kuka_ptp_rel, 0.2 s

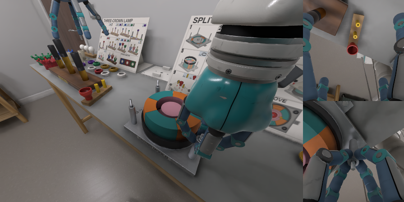R joints 76 27 -79 124 -104 90 128, 272 -48 86, 1 -2 -100, -96 29 -1, 8, tips 0 -11 122, 11 0 122, 0 11 122, -12 0 122. L joints 105 66 -105 90 -66 75 -4, 504 313 219, 0 -1 -100, 74 -67 0, 126, tips 0 73 123, 73 0 123, 0 -72 124, -73 0 123. Torso joints 493. Base. Head 11 38. Camera 161 17 249, 77 16 -62, 20 -98 0

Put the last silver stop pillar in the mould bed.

R: PTP_REL {A1 -0.74, A2 -0.38, A3 -0.94, A4 -0.57, A5 -1.24, A6 -0.52, A7 -0.21}
R: GRIP(0.0)
